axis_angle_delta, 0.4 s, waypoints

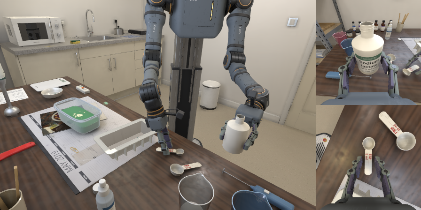R 581 -177 23, 14 30 -94, 95 -31 5, 35. L 695 18 148, 72 -64 -28, -66 -75 0, 62. Camera 1157 -243 501, -89 4 -45, 3 100 2

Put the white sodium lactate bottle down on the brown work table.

right position: 0.0 0.0 0.2; rotation: -0.77 -0.59 0.23 0.1; gripper: 3.8
left position: 0.0 0.0 0.1; rotation: 0.14 -0.99 0.00 0.1; gripper: 5.6
